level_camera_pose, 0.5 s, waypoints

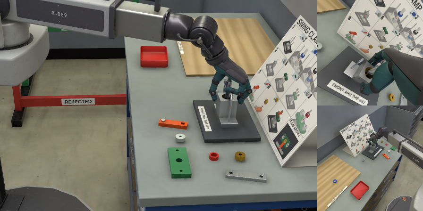R 221 717 1287, -10 99 -1, 99 10 9, 61, tips 15 9 122, 24 85 123, 6 84 123, -9 31 78, -19 32 70. Camera 1661, 1 50 86, 100 -3 0
R555679572490599499599510509061t500500500i500500500m500500500r500500500l500500500

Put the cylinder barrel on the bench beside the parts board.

R555679572490599499599510509045t499507500i500489500m500490500r500500499l501500500
